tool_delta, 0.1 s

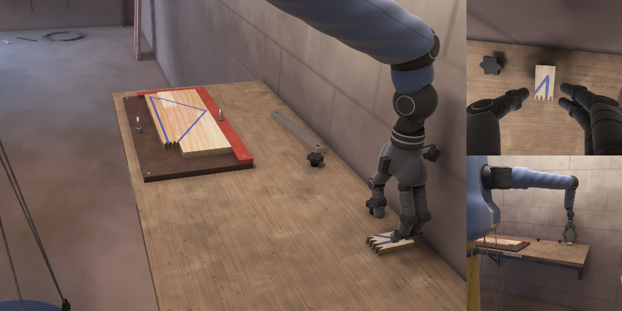R 336 588 814, 0 100 -2, 32 -2 -95, 56, tips 0 -40 176, 15 39 178, -15 39 178. Base. Camera 1475, 1 48 88, 100 -2 0

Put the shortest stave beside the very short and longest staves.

R499500517500500500499t500500500i500500500m500500500 B500500500
